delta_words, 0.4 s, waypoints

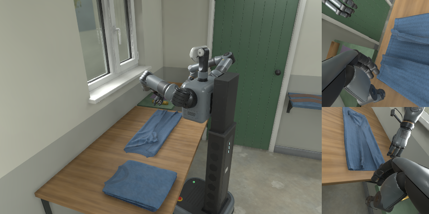R 219 744 1934, 1 100 0, -88 0 -48, 37, tips 17 20 124, 26 73 124, 6 73 125, -15 73 121. L -56 789 1826, -34 94 9, -73 -20 -65, 37, tips 17 -20 123, 26 -73 125, 6 -74 125, -15 -73 121. Base. Camera 895, -1 41 91, 100 3 0

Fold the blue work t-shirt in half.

R right 0t500500500i501501500m500500500r500500500 L right 11 away 28 ccw 22 tipright 15 open 1t500501500i500500500m500499499r499500500 B500500500
